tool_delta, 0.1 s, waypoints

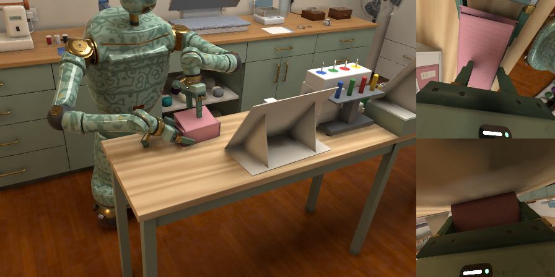R -58 736 1226, 72 51 48, -56 0 83, 105. L -20 665 1280, 10 98 -15, -56 18 81, 53. Base. Camera 1515, 3 52 85, 100 -5 0

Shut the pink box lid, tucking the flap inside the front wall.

R502500501500500500494 L499500501499500500500 B500500500
